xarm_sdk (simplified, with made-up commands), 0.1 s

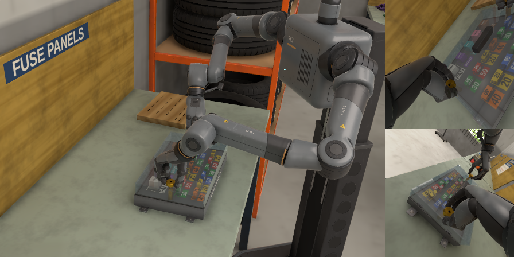R 419 -123 103, 0 -1 -100, 35 94 0, 22, tips 17 28 123, 25 67 125, 6 64 124, -14 43 56. L 587 155 104, 0 2 -100, -56 83 1, 22, tips 18 -27 123, 25 -65 124, 6 -66 124, -13 -41 57. Base. Camera 884 1236 872, -28 -84 -46, -96 29 5
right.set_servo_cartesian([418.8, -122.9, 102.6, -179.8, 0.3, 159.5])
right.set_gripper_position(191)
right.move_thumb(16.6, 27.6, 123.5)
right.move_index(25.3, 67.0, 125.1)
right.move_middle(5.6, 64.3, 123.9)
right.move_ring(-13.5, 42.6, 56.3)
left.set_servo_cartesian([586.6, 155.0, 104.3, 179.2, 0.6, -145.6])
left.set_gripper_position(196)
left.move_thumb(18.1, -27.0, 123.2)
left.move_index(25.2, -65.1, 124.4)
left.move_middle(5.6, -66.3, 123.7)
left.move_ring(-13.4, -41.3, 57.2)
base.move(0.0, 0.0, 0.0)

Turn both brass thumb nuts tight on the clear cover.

right.set_servo_cartesian([417.7, -123.6, 98.5, -180.1, 0.3, 136.7])
right.set_gripper_position(62)
right.move_thumb(18.8, 39.1, 120.8)
right.move_index(24.3, 58.8, 123.0)
right.move_middle(5.6, 60.9, 122.3)
right.move_ring(-13.3, 41.9, 56.9)
left.set_servo_cartesian([590.8, 155.8, 104.2, 179.5, 0.2, -167.4])
left.set_gripper_position(68)
left.move_thumb(17.0, -38.0, 120.2)
left.move_index(25.2, -60.9, 123.4)
left.move_middle(5.6, -63.6, 122.7)
left.move_ring(-13.3, -41.8, 56.7)
